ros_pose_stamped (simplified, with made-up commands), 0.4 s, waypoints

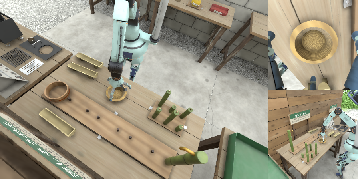R 450 101 81, 0 0 -100, 53 -85 0, 142, tips 0 -100 135, 87 50 134, -87 50 134. Base. Camera 902 317 891, -53 -10 -84, -36 93 11
pose: {position: {x: 0.4505, y: 0.1010, z: 0.0807}, orientation: {x: -0.961, y: -0.275, z: 0.002, w: 0.001}}
gripper: {position: 0.1421}
thumb: {thumb_x: 0.0000, thumb_y: -0.1003, thumb_z: 0.1346}
index: {index_x: 0.0872, index_y: 0.0503, index_z: 0.1344}
middle: {middle_x: -0.0872, middle_y: 0.0503, middle_z: 0.1344}
base: {forward: 0.0000, left: 0.0000, turn_left: 0.000}

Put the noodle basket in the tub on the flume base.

pose: {position: {x: 0.4510, y: 0.0998, z: 0.0634}, orientation: {x: -0.961, y: -0.275, z: 0.000, w: 0.001}}
thumb: {thumb_x: 0.0000, thumb_y: -0.0969, thumb_z: 0.1371}
index: {index_x: 0.0847, index_y: 0.0488, index_z: 0.1363}
middle: {middle_x: -0.0847, middle_y: 0.0487, middle_z: 0.1363}
